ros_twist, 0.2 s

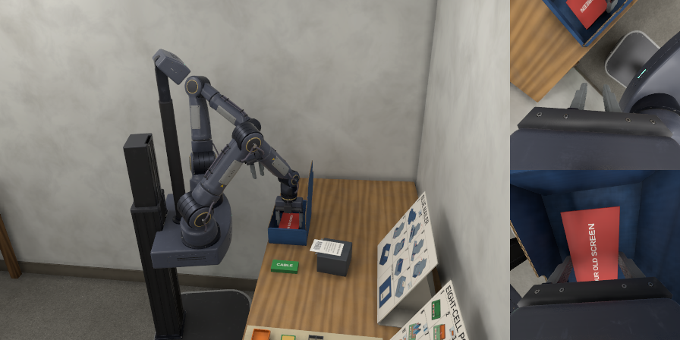R 428 -29 26, 0 0 -100, 97 -24 0, 84. L 306 141 181, 9 0 -100, -86 -51 -7, 30. Base. Camera 298 -1678 1127, 0 89 -45, 100 -3 -6

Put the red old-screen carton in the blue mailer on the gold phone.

right_twist: {linear: {x: 0.000, y: 0.000, z: 0.000}, angular: {x: 0.00, y: 0.00, z: 0.00}}
right_gripper: {position: 0.097}
left_twist: {linear: {x: 0.000, y: 0.000, z: 0.000}, angular: {x: 0.00, y: 0.00, z: 0.00}}
left_gripper: {position: 0.030}
cmd_vel: {linear: {x: 0.000, y: 0.000}, angular: {z: 0.00}}
